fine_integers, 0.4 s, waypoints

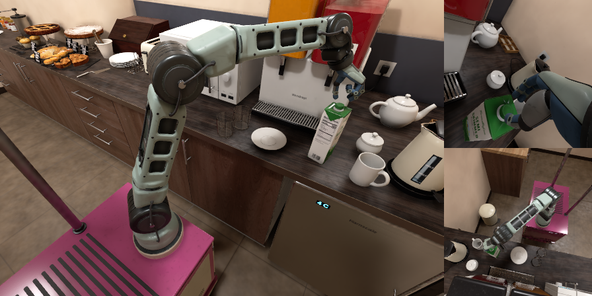R 787 -486 1118, 1 0 -100, 46 -89 0, 30, tips 13 20 104, 20 61 105, 5 63 105, -8 34 55, -17 33 50. Camera 52 -503 1462, 62 40 -67, 55 -84 0
78691,-48605,111761,-30506,-7430,-153,2954,1277,1978,10379,1951,6129,10479,511,6254,10490,-838,3361,5512,-1748,3294,4975

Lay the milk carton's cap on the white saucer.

78630,-48638,111388,-30505,-7426,-150,3647,1274,1481,10435,1994,6378,10519,509,6417,10535,-843,3371,5522,-1805,3301,5000
